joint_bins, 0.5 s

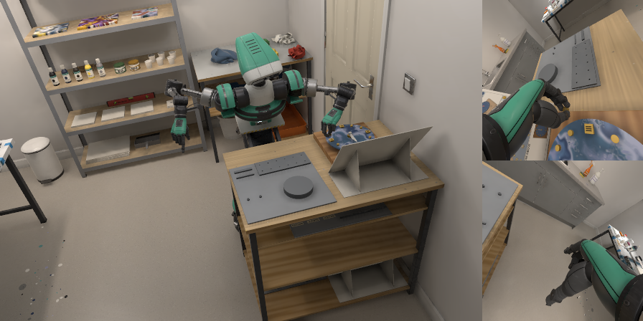R joints 70 121 -37 121 97 -69 32, 400 -475 178, -1 -1 -100, 94 -35 0, 70, tips 15 -12 123, 16 102 125, 6 44 74, -10 40 66, -22 39 60. L joints 88 65 -50 100 106 -84 -28, 519 241 137, 0 -1 -100, -44 90 -1, 3, tips 15 -36 124, 24 -54 125, 6 -55 125, -10 -43 56, -22 -42 51. Torso joints 160. Base. Camera 2096 -413 1246, -80 10 -59, 21 97 -12

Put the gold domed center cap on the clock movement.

128 128 128 128 128 128 128 185 128 128 128 128 128 128 128 128 128 128 128 128 128 128 128 114 178 134 114 157 124 82 0 128 128 128 128 128 128 128 128 128 128 128 128 128 128 128 128 128 128 128
